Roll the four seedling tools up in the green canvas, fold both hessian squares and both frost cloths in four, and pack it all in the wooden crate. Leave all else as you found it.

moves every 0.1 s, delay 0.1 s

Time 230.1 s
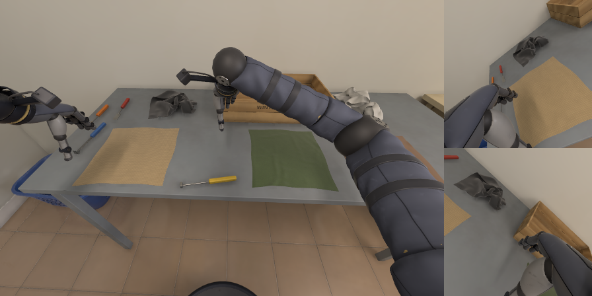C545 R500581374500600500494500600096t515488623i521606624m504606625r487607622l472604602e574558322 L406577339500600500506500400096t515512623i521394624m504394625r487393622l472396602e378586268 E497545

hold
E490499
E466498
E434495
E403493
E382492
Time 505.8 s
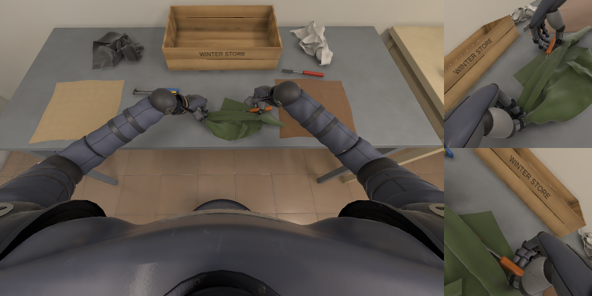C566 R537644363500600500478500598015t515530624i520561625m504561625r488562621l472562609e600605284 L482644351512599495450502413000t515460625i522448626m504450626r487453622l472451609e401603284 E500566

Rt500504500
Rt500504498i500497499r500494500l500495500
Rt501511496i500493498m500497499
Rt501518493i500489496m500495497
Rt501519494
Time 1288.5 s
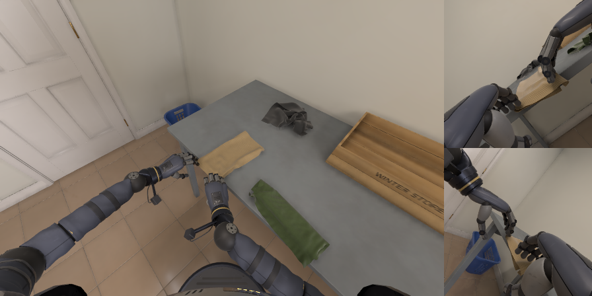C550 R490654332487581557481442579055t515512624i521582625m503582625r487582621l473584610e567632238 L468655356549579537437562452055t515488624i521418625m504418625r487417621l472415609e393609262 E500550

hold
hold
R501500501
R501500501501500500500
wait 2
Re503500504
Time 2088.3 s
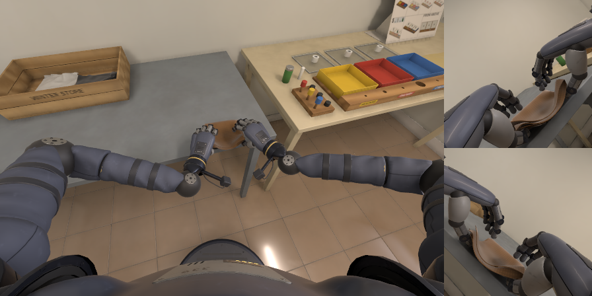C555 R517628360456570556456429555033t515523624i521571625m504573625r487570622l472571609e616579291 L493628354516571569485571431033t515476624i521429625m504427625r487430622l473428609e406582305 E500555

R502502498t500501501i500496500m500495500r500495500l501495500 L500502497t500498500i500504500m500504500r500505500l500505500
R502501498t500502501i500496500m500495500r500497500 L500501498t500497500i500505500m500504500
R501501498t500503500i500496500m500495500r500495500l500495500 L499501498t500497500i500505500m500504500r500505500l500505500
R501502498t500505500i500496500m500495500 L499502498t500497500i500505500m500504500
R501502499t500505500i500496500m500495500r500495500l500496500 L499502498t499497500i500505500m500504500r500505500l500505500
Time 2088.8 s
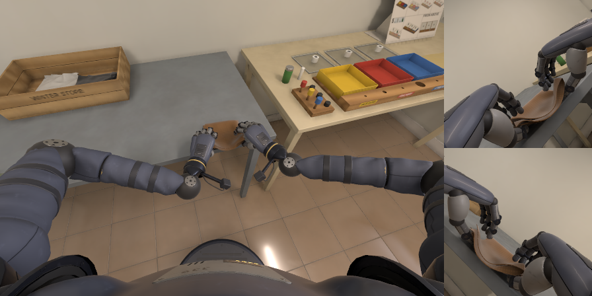C555 R518629359456570556456429555022t515527624i521564625m504564625r487563622l473565609e617579290 L493629352516571569485571431021t516471624i521437625m504433625r487437622l472435609e406583305 E500555

R502502499t500504500i500496500m500495500l500497500 L500501498t499497500i500504500m500504500
R502502498t500505500i500496500m500495500r500496500l500496500 L500501498t500497500i500505500m500504500r500504500l500504500
Rt499505500i500495500m500496500 L500502498t500496500m500504500l500503500
R501501498t499505500i500495500m500495500r500495500l500495500 L499502498t500496500i500505500m500504500r500506500l500505500
Rt500505500i500495500m500495500r500495500l500495500 Lt500496500i500506500m500505500r500506500l500505500
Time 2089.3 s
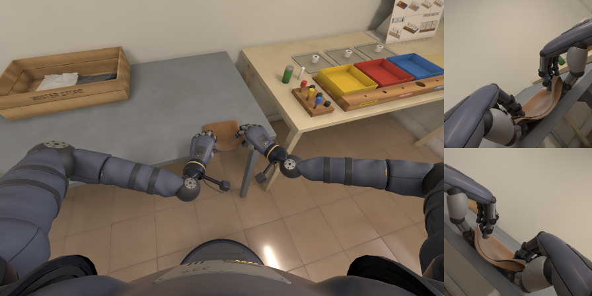C555 R518630358456570556456429555007t515535624i521557625m504557625r487557622l472559609e617580289 L493630351516571569485571431010t515466624i521444626m504440625r487443622l472441609e406584304 E500555

Rt500505500i500495500m500495500r500495500l500495500 L500501499t500496500i500506499m500505500r501506500l501505500
R500500500t500506500i500494500m500494500r500495500l500494500 Lt500495500i500507498m500505500r501506499l501506500
Rt500508499i500493498m500493499r500495500 L500500499t500494500m500505500
Rt500509497i500494498m501496498l501497500 Lt500498499i500502499m500505500l500503500
Rt501519494i499491497m501493497 Lm500506499
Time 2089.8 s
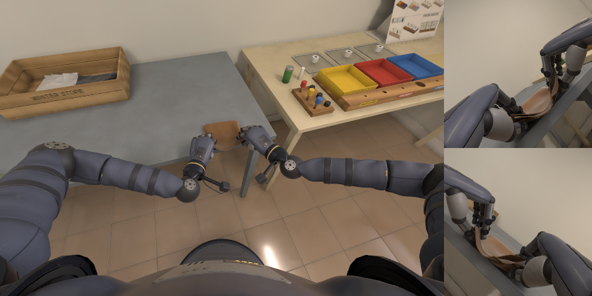C555 R519630357456570556456429555002t515535626i521552626m503552627r487549622l472550609e617580289 L493631351516571569485571431003t515465626i521448626m504446626r488453621l473450609e406584304 E500555

Rt502527490i499488495m501492495 Lm500507499
Rt503529489i499487494m501491495 Lt501486497i499506498m500502498
Ri498486494 Lt502478494i499509497m500503497
Lt502473491i499512495m500504496
hold
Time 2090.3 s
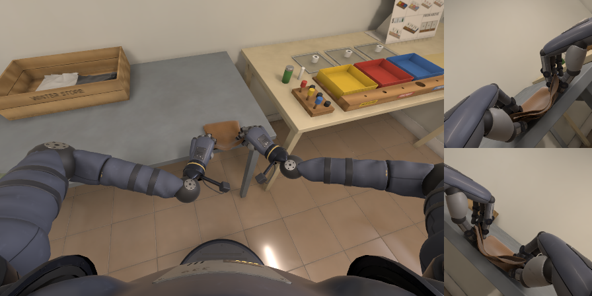C555 R519630358456570556456429555000t515537626i522553626m504553627r487547622l473549609e617580289 L492631351516571569485571431001t515463625i521447626m504447626r488453621l472451609e406584304 E500555

Li498514495
R500497500499500499500 L500497501
R500493501 L500493501499500500500m501508497
R500489502 L499489502t503475490i499514494e498491504
R500486503499500499500 L499485503499500501500
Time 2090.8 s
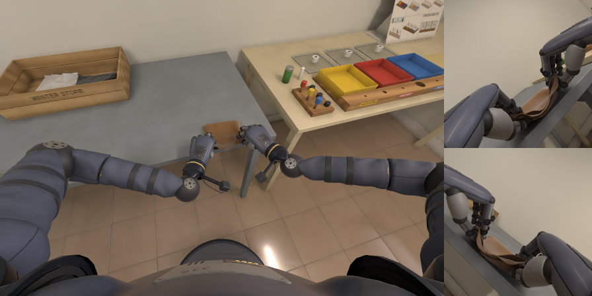C555 R519628358456571555456430556000t515537626i520553626m504553627r487547622l473549609e618578289 L492629351516571568485570430001t514463625i521448626m503447626r488453621l472451609e405582305 E500555

R500485503 L499485503498500501500m501508496
R500487502499500499500 L499486502
R500490501 L499489501499500500500
R501492501499500500500 L499492501
R501496501 L500496501
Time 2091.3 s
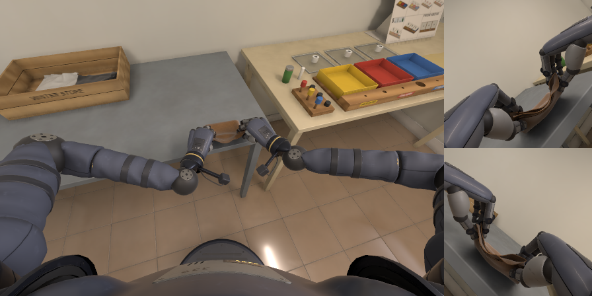C555 R519621359457573554455431557000t515537626i520553626m504553627r487547622l473549609e619573291 L492621352515573567484568429000t515463625i522447626m503447626r488453621l472451609e403578305 E500555

hold
hold
hold
R499495504499500499500 L498495504499500501500
R498489509498499498500e497485510 L497489508497499501500
